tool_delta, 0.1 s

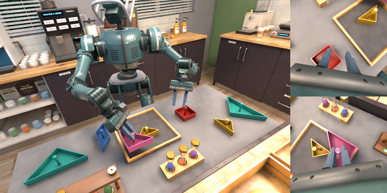R -90 463 434, 53 83 -19, -33 -1 -95, 15. L 138 472 638, -20 86 -46, -92 1 40, 40. Base. Camera 561, -4 54 84, 100 8 0

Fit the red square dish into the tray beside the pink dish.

R500500500500500500485 L472481484506499488500 B500500500
